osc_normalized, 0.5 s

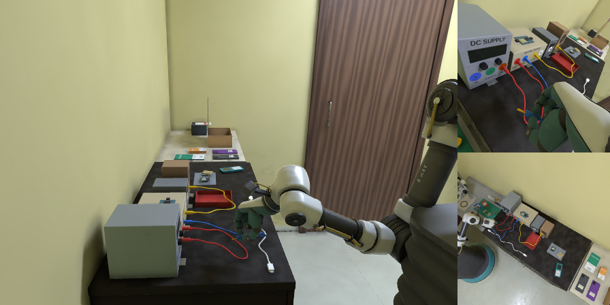R 453 -314 79, 26 8 -96, 29 -96 -1, 0, tips 18 36 106, 19 56 108, 7 45 63, -10 43 56, -22 41 51. Base. Camera 624 378 538, -18 -94 -30, -98 18 1

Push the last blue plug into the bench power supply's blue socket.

[0.550, 0.045, -0.209, -0.004, 0.067, -0.569, 1.00, -0.001, -0.019, 0.009, 0.000, 0.012, 0.008, 0.000, 0.003, 0.009, 0.000, 0.000, 0.000, 0.005, 0.000, 0.006, 0.000, 0.000, 0.000]
